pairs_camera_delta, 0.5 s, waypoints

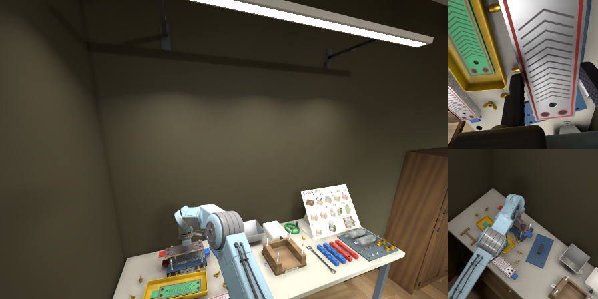R -187 508 764, 0 98 21, -28 -20 94, 55. Base. Camera 773, 0 -98 -21

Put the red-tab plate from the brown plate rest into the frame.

position x=+4 y=+4 z=+19 rotation rx=+0.1 ry=+1.1 rz=-0.2 grip=-9 | base forward=+0 left=+0 turn_left=+0.0
